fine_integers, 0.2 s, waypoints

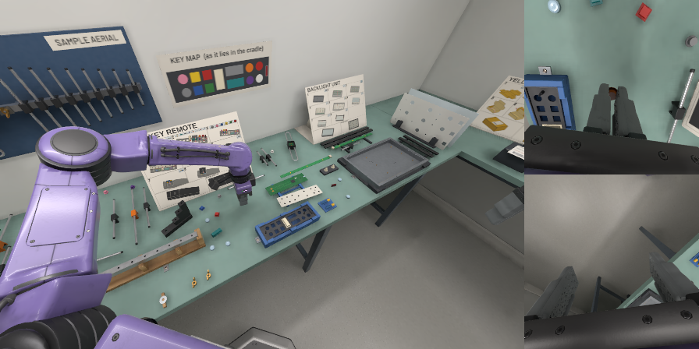R 461 -450 1164, 0 0 -100, 0 100 0, 94. L 525 193 943, -1 1 -100, 84 54 0, 10. Base. Head 14 46. Camera 129 20 1515, 68 17 -72, 25 -97 0
46110,-45028,116397,71,-31380,-47,9400,52522,19281,94299,-14979,-27506,-52,1033,0,0,0,2484,7982

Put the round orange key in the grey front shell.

46072,-45039,116403,70,-31383,-62,9400,53927,12131,95889,-18021,-25663,-1,780,1,0,1,2475,7982
